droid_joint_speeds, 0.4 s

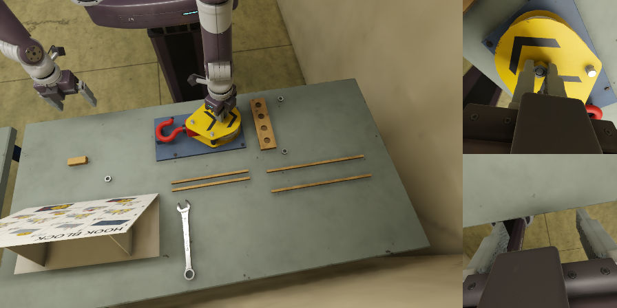R joints 33 14 56 105 0 5 -33, 273 -330 145, 0 0 -100, 0 -100 0, 94. L joints -13 40 34 104 9 2 48, 363 120 102, 0 0 -100, 71 -71 0, 18. Torso joints 889. Base. Camera 812 81 816, -39 6 -92, 16 99 0

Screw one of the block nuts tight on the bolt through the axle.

[0.00, 0.00, 0.00, 0.00, 0.01, 0.00, -0.01, 0.00, 0.00, -0.06, 0.10, -0.05, -0.96, 0.00, -1.19, 1.00, 0.000, 0.000, 0.000, 0.000]
